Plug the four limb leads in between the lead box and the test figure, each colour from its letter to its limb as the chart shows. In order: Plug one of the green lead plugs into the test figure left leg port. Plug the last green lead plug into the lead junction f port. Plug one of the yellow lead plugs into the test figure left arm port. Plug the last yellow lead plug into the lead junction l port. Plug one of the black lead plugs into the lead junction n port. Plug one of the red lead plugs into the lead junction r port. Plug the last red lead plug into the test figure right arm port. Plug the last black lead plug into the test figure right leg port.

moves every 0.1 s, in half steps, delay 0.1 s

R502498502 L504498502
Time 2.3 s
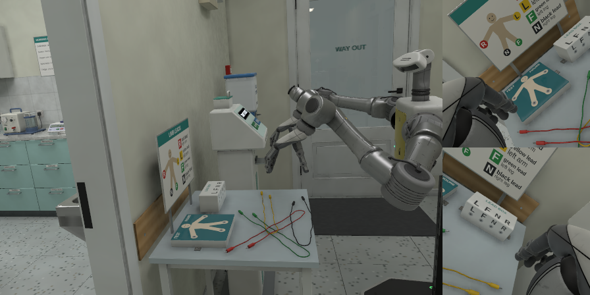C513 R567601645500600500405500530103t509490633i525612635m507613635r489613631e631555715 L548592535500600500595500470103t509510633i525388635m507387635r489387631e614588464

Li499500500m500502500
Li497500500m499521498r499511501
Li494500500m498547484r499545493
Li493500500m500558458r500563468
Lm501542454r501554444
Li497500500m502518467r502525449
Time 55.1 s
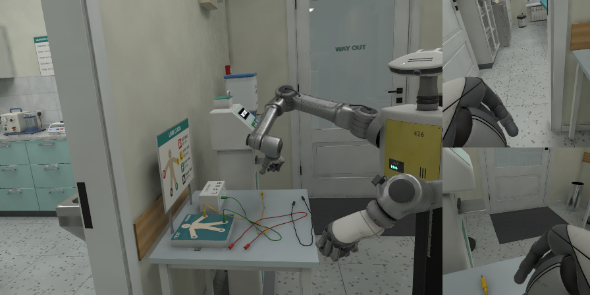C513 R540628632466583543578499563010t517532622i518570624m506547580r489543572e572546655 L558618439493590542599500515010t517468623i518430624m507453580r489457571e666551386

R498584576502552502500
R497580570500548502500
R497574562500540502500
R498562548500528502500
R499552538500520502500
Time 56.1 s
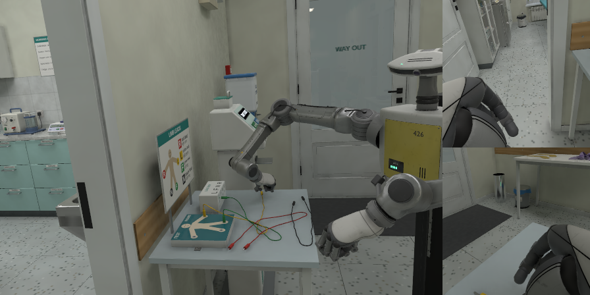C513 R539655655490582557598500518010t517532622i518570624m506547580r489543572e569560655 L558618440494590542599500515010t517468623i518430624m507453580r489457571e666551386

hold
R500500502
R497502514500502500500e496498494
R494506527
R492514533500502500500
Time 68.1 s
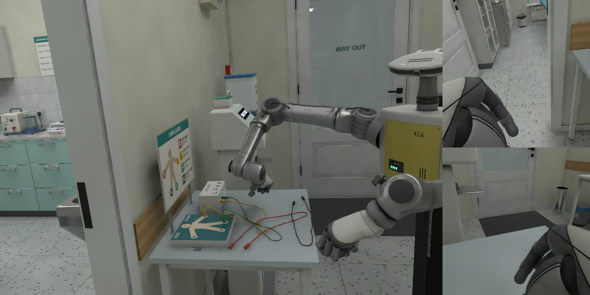C513 R531644615474583549583492556010t517532622i518570624m507547580r489544571e553555633 L558618439494590542599500515010t517468623i518430624m507453580r489457571e666551386

R597506485498556506500
R599506485498554506500
R603510484500554504500
R601514486500552504500
R592524495500546504500e516514527
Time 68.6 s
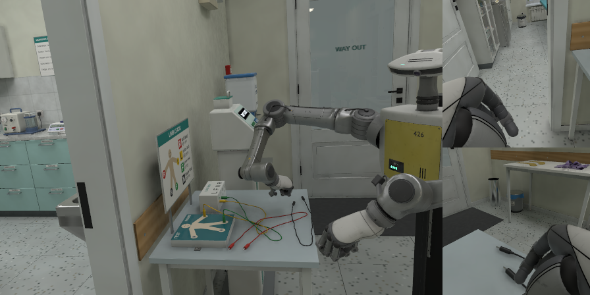C513 R557646611495582557599498512010t517532622i518570624m507547580r489544571e557559640 L558618439494590542599500515010t517468623i518430624m507453580r489457571e666551386

R575534506500538504500
R549540514500526502500
R528538520498516500500
R513524515
hold
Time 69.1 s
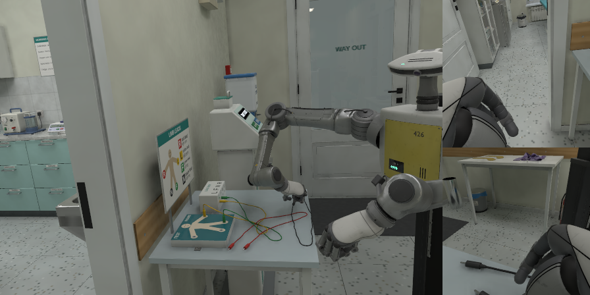C513 R569655614505582557600500492010t517532622i518570624m507547580r489544571e560563645 L558618440494590542599500515010t517468623i518430624m507453580r489457571e666551386

R502500500500502500500
hold
hold
R503502512500510500500t500501500
R502504524500522500500
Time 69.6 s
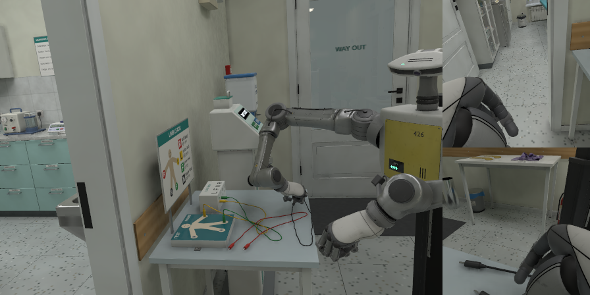C513 R569655615507582557599500488010t517532622i518570624m507547580r489544571e561563646 L558618439494590542599500515010t517468623i518430624m507453580r489457571e666551386

R501510534498528500500
R501516536498528500500
R502524530500524500500
R501528520500518500500
R501524512
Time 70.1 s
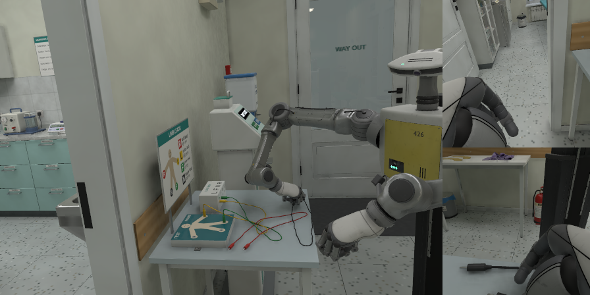C513 R569660622520582554594500466010t517532622i518570624m507547580r489544571e566565653 L558618440493590542599500515010t517468623i518430624m507453580r489457571e666551386

R502520506t500502500i500498500
R502512502t501505500i501495500
R502504500
R502500500t501505500i501495500
R502500500500502500500t501505500i500495500
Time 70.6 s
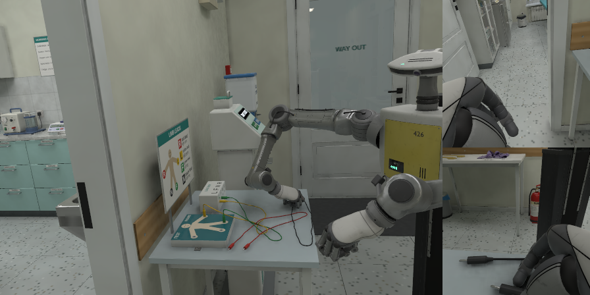C513 R569664623520582554594500465002t517537622i519565624m507547580r489544571e566566652 L558618440494590542599500515010t517468623i518430624m507453580r489457571e666551386

R502500500t501505500i500495500
R502500500t500501500i500499500
Rt501509496i502491495m500500499r500500499
Rt502518492i504483490m500500496r500500497
R502496500t503524488i505477485
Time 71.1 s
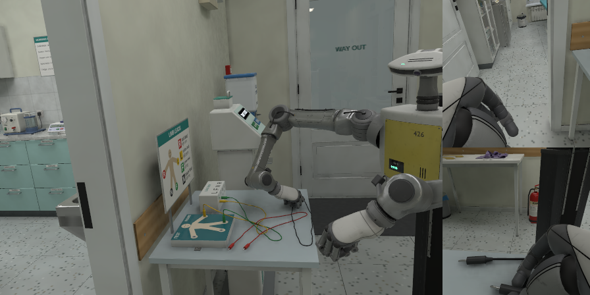C513 R569664623521582554594500465000t518541622i523562623m507547578r489544570e566566652 L558618439494590542599500515010t517468623i518430624m507453580r489457571e666551386

R502488500t502523489m500500497r500500497
R502478500t502520491i495484491m500500497r500500497
R502468500t502514494i500488494m500500497r500500497
R502462500t502511496i502491496m500500497r500500497
R502464500m500500497r500501497
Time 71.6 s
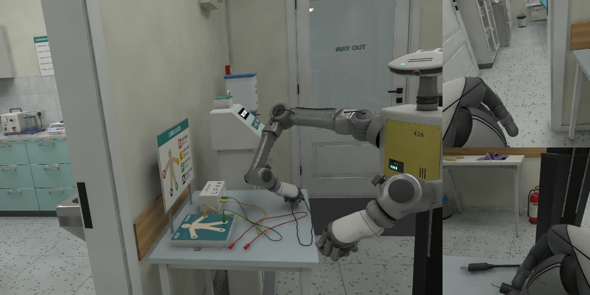C513 R569658623520582553594500465000t518541622i519561623m507547573r489544565e568563654 L558618440494590542599500515010t517468623i518430624m507453580r489457571e666551386

R502478500m500500497r500501497
R502490500
Ri501490495m500500497r500501498
hold
hold
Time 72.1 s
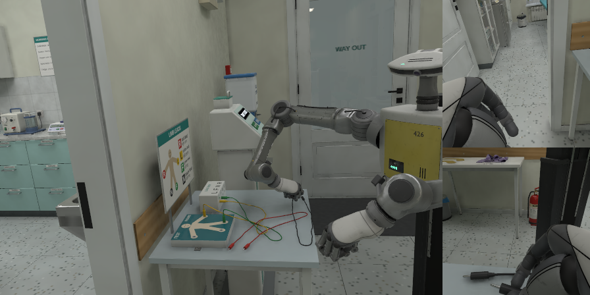C513 R569655623521582554594500465000t518541622i520561623m507547569r489545562e569562655 L558618440494590542599500515010t517468623i518430624m507453580r489457571e666551386

Rm500501499r500501499
R500496502500498500500
R492478507500488504500
R485462511500476506500
R469466518499464508500t502512495i501489495
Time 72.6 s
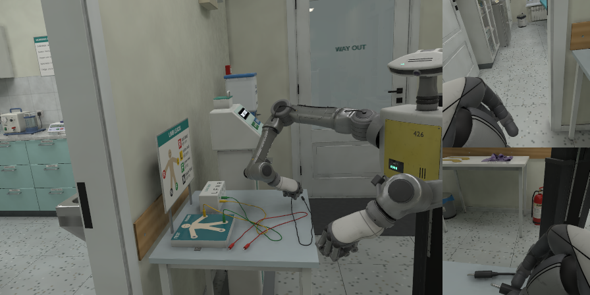C513 R567652624514582555596502473000t518541622i520561623m507548568r489546561e569559655 L558618440494590542599500515010t517468623i518430624m507453580r489457571e666551386

R456484523499454510500t502515493i502487493e489482485
R446496526499450510500t503517492i503484492
R442500526499446510500t503520490i504482490
R440500527497446510500t503522489i504480488
R440500525495446510500t504524488i505478487
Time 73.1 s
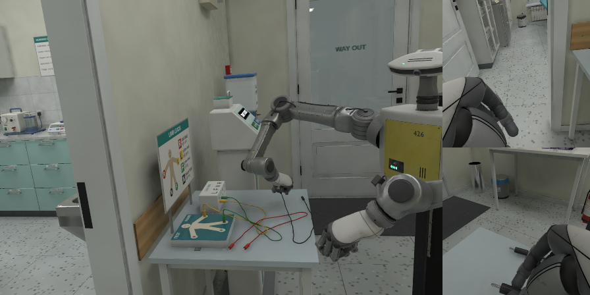C513 R552650631483584552598510516000t518541622i519561623m507548568r489546561e568555654 L558618439494590542599500515010t517468623i518430624m507453580r489457571e666551386

R440500525495446510500t504524488
R440500525493446511500t504524488
R440500523493444511500t504525487
R440498523493444509500t504525487
R438498523490446507500t504525487
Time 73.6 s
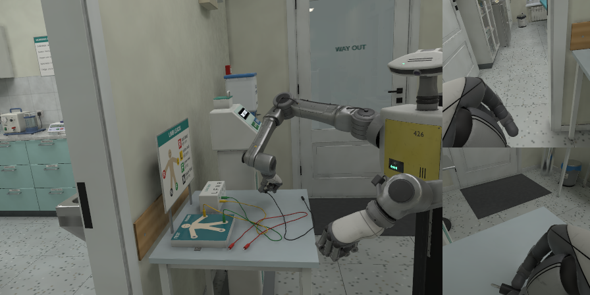C513 R534651636456584531578520559000t518541622i519561624m507548568r489546561e572552657 L558618440494590542599500515010t517468623i518430624m507453580r489457571e666551386

R436500525490446507500t504524487e528482520
R434500525490446507500t504524487
R432500523490446505500t504524487
R430502525488448503500t503525487
R430504525488450503500t503525487
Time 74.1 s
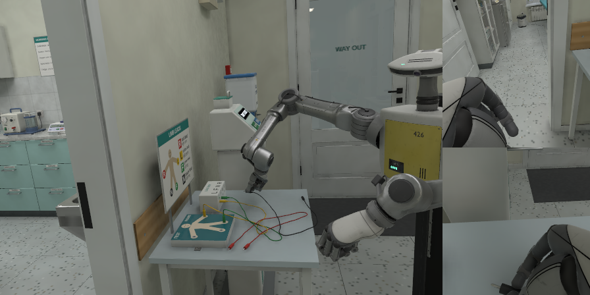C513 R516651641446584499542529586000t518541622i519561624m507548568r489546561e580549662 L558618440494590542599500515010t517468623i518430624m507453580r489457571e666551386

R432506523490456503500t503524487
R433508519494464502500t503524487
R445508516496476500500t503524487
R459506509496486500500t503525487
R478502506498494502500t503525487
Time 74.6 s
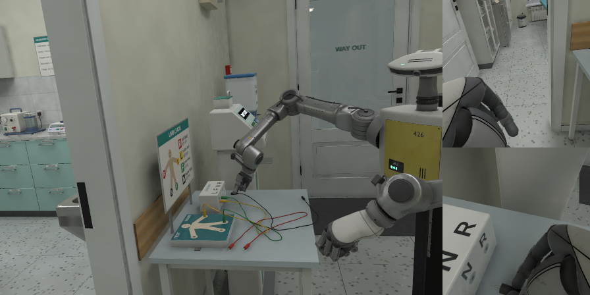C513 R500654645449583479518534592000t518541622i519561624m507548568r489546561e580550663 L558618440494590542599500515010t517468623i518430624m507453580r489457571e666551386

R494500502t503524487
Rt503522488i504481488
Rt502517492i503486492m500501499r500501499
Rt502511495i502491496
Rt501511495
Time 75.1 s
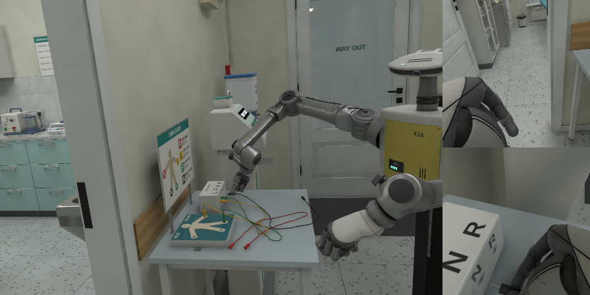C513 R499654645448583479517534592000t518541622i520561624m507549567r489547560e580551663 L558618440494590542599500515010t517468623i518430624m507453580r489457571e666551386

Rt502511495
R502496498t501512495
hold
R502498498
hold
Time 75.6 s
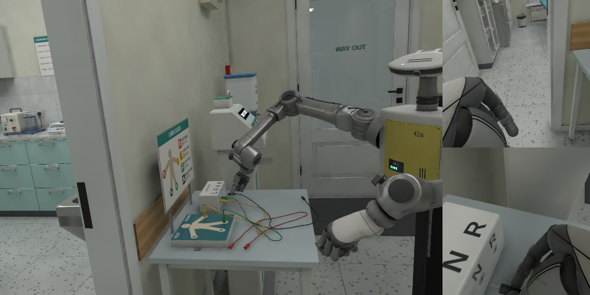C513 R499654645448583479517534592000t518541622i520561624m507549567r489547560e580551663 L558618440494590542599500515010t517468623i518430624m507453580r489457571e666551386

hold
R500498502
R496498504
R494498506
R492498507
R492498505
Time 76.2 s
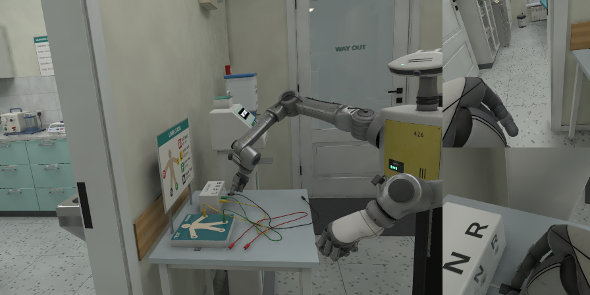C513 R498654646448583479517534592000t518541622i520561624m507549567r489547560e579551662 L558618440494590542599500515010t517468623i518430624m507453580r489457571e666551386

R492498501
R492496501
R494496500
R496496500
R498496498
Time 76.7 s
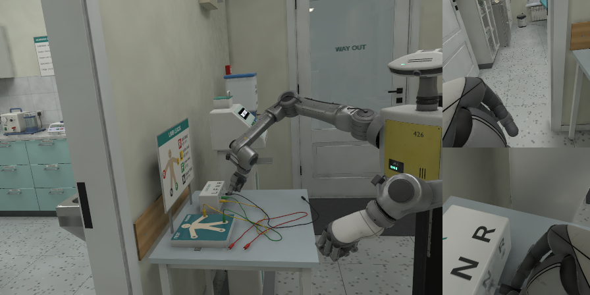C513 R495654647448583479517534592000t518541622i520561624m507549567r489547560e578552662 L558618440494590542599500515010t517468623i518430624m507453580r489457571e666551386

hold
hold
R500498500
R498498500t502513494i501490495m500500501
R496496500t502515493i502487493
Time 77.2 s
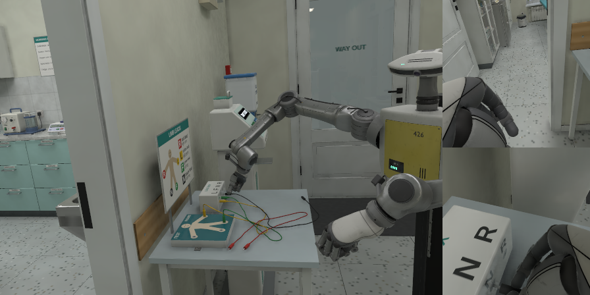C513 R495654646448583479517534592000t518541622i520561624m507549567r489547560e578552662 L558618440494590542599500515010t517468623i518430624m507453580r489457571e666551386

R492496501t503518492i503485492
R490496501t503520490i503483490
R488498501t503522489i502480488
R488496499t504524487i498478485
R490498499t504524487
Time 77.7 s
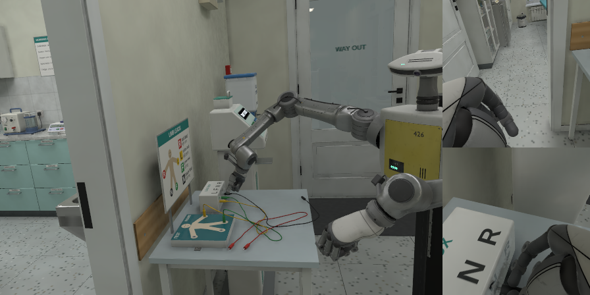C513 R493654647448583479517534592000t518542622i520562624m507549568r489547560e577552661 L558618440494590542599500515010t517468623i518430624m507453580r489457571e666551386

R492498501t504524487i505478486
R490498501t504524487
R490498501
R490498501t504524487
Rt504524487
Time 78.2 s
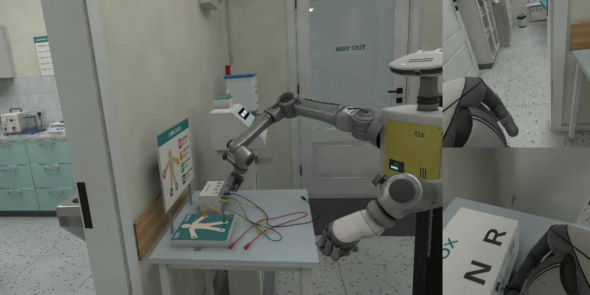C513 R492654647449583479517534592000t518541622i519562624m507549568r489547560e576553660 L559618440493590542599500515010t517468623i518430624m507453580r489457571e666551386

Rt504524487
Rt504524487
Rt504524487
Rt504524487
Rt504524487
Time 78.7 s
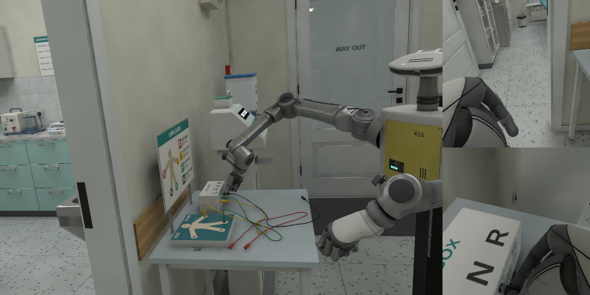C513 R491654647448583479517534592000t518541622i519562624m507549568r489547560e576553660 L558618440493590542599500515010t517468623i518430624m507453580r489457571e666551386

Rt504524487
Rt504524487
R496498498t504524487
R494498498t504524487
R492498501t504524487e491500493
Rt504524487e491498493
Rt504524487
Rt504524487
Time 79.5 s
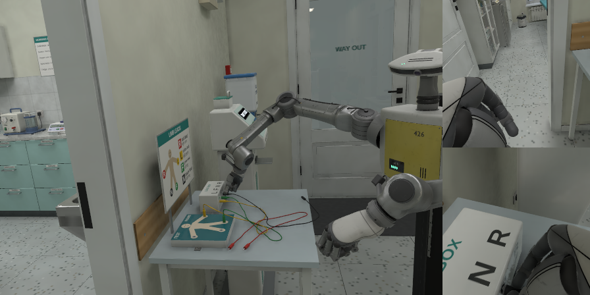C513 R491654647448583479517534593000t518541622i519562624m507549568r489547560e575552660 L558618440493590542599500515010t517468623i518430624m507453580r489457571e666551386

Rt504524487
Rt502519491i503483491
R500498500t501507497i501494497
R504498500t500499500i499500500
Ri498501500
Rt500499500i499501500
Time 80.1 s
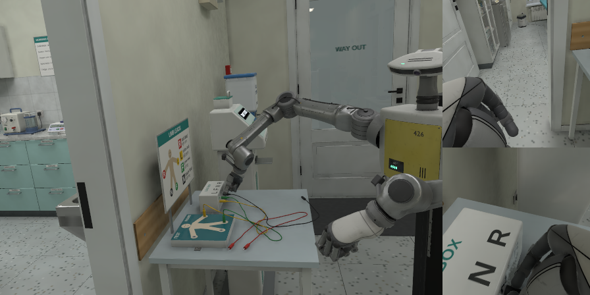C513 R491654647448583479517534592000t518540622i519562624m507549568r489547560e576552660 L558618440494590542599500515010t517468623i518430624m507453580r489457571e666551386

R506496498t500499500i499502500
R506492500t500499500
R514472499500498500500t499495500i499505500m500500501r500500501
R523450492502498500500t499492500i499507500m500499505r500498505
R531438464506496502500t498489500i499510500m500499506r500497507
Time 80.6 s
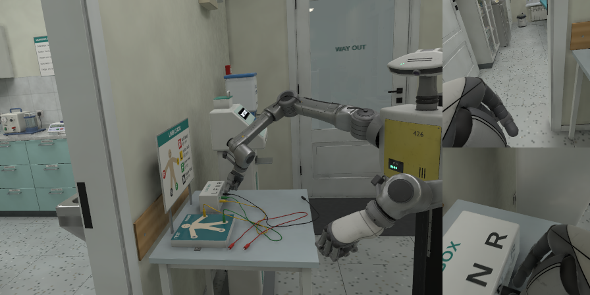C513 R494649647449583479516534593006t517536622i518568624m507549569r489547561e579550662 L558618440494590542599500515010t517468623i518430624m507453580r489457571e666551386

R533440429508494501500t498489500i499510500m500500506r500497507
R529454400510492501500i499506500m500500506r500499506
R523470384512492501500m500499505r500499504e457490461
R519482376512492503500m500499505r500500503e440494444
R517488374512492503500
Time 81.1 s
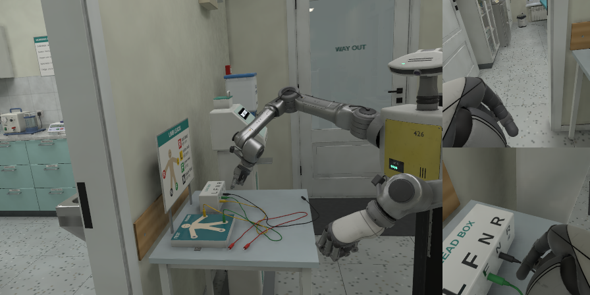C513 R500639622448584483509525596021t515525622i517577624m507547579r489544570e574546657 L558618440494590542599500515010t517468623i518430624m507453580r489457571e666551386

R517492374512492503500r500500501
R517496374510492503500
R519500374510490503500e429508407
R517504376512490503500e430510395
R517506376512492503500e433514387
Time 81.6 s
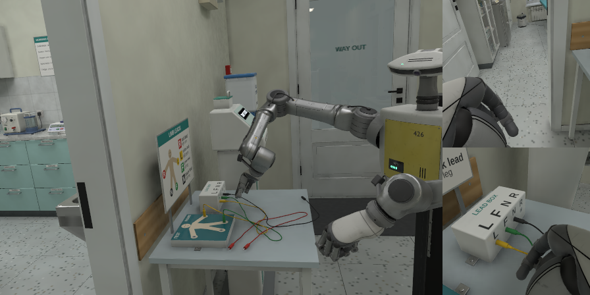C513 R504638590447584488501515599021t515525622i517577624m507547580r489544571e557547635 L558618440494590542599500515010t517468623i518430624m507453580r489457571e666551386

R517510378510492503500e441520384
R517512378510490503500
R517518378508490503500
R513522381508492505500
R510528385508494505500
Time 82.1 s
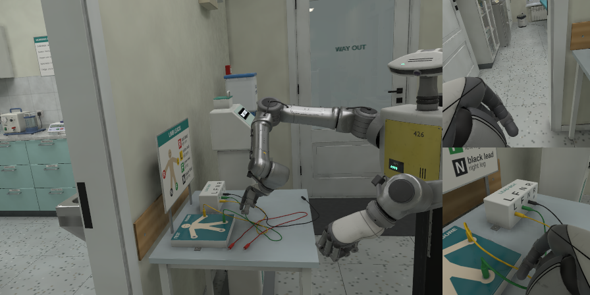C513 R507643558445583492493505600021t515525622i517577624m507547580r489544571e544554605 L558618439494590542599500515010t517468623i518430624m507453580r489457571e666551386

R505536399506494504500
R498542420504494502500
R490544449504494502500
R484540471
R487526491500498502500
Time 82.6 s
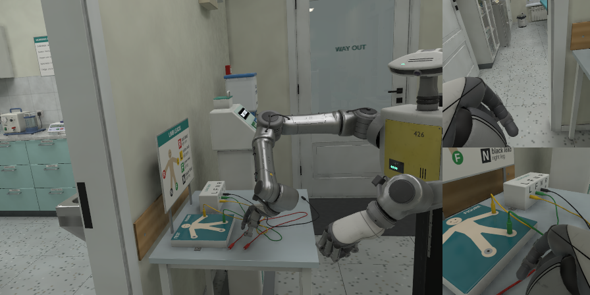C513 R505653539444582494489500599021t515525622i517577624m507547580r489544571e542564584 L558618439493590542599500515010t517468623i518430624m507453580r489457571e666551386

hold
hold
hold
hold
hold
R500500504
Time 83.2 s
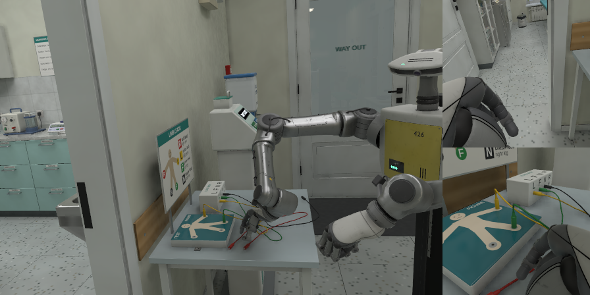C513 R504654539443582493488500599021t515525622i517577624m507547580r489544571e542565583 L558618439493590542599500515010t517468623i518430624m507453580r489457571e666551386

hold
hold
R500498504
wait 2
R486502501t500501500i500499500
R468504500t501504499i501495498m500500499r500500499
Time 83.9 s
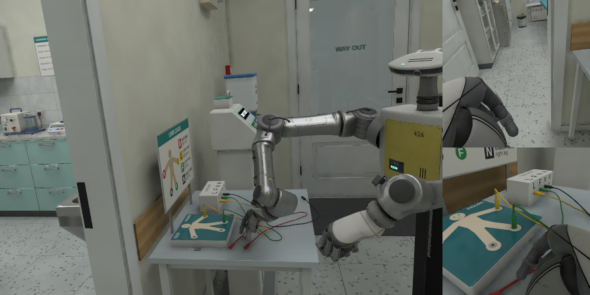C513 R503655539443582493488500599021t515525622i517577624m507547580r489544571e541565583 L558618439493590542599500515010t517468623i518430624m507453580r489457571e666551386

R460512499500502500500t500502500i500498500m500499500r500500501
R462520499t500502499i500497499r501500500
R474526500t500500501i500501501m500500501r500500501
R484528503
R494524502
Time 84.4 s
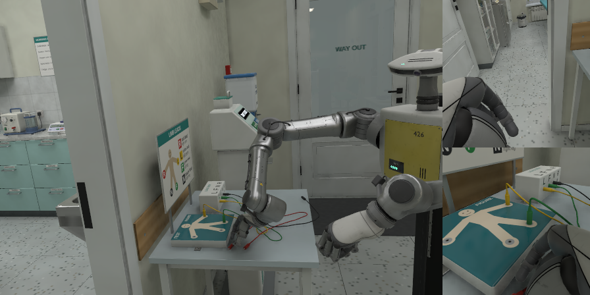C513 R495660539443582494489500599017t516527622i518574624m507547580r489544572e542570581 L558618439493590542599500515010t517468623i518430624m507453580r489457571e666551386

R500520502
R504510502496500500500
R508504501494500500500t500503500i500498500
R514498503494500500500t500503499i500497499m500500499r500500499
R516496503492500499500t501507498i501494498m500500497r500500497
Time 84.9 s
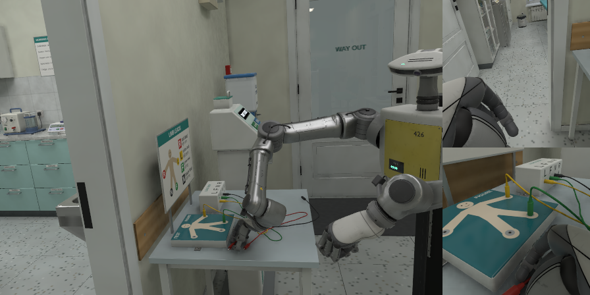C513 R496663539443582492489503599015t516529623i518573624m507547580r489544572e542572582 L558618439493590542599500515010t517468623i518430624m507453580r489457571e666551386

R518496503490500499500t500501500i500499500m499500500r500500499
R516498503490500499500m500500501r500500501
R510498503
hold
R502498502
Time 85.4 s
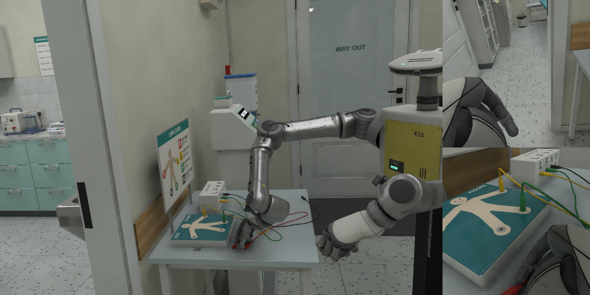C513 R499663538444582487489509599013t516530623i518572624m507547580r489544571e541571585 L558618439493590542599500515010t517468623i518430624m507453580r489457571e666551386

hold
hold
hold
hold
hold
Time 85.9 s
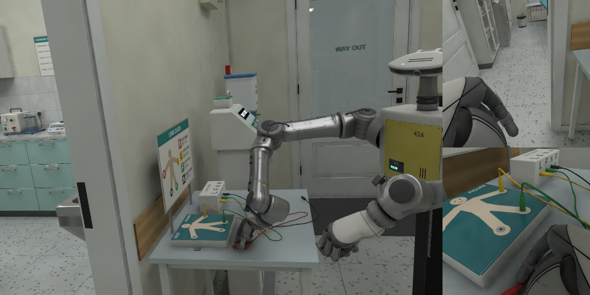C513 R499663538444582487489509599013t516530623i518572624m507547580r489544572e541571585 L558618439493590542599500515010t517468623i518430624m507453580r489457571e666551386

R498500502502490502500
R496500500506478502500
R496500500508472501500
R496498498508470501500
R494498500508472501500
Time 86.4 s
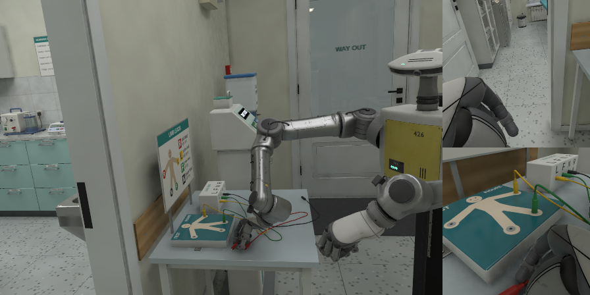C513 R498663538446582481472503596013t516530623i518572624m507547580r489544572e541569587 L558618439493590542599500515010t517468623i518430624m507453580r489457571e666551386

R496500500506474502500
R498500500504484502500
hold
Rt500499500
Rt500502500i500498500
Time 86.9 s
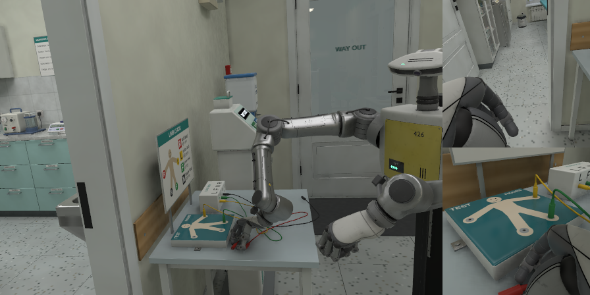C513 R497663537448582477460500592013t516530622i518572624m507547580r489544572e541567588 L558618439493590542599500515010t517468623i518430624m507453580r489457571e666551386

Rt501505500i501495500
hold
Rt501506500i501495500
Rt501506500i500495500
Ri500495500
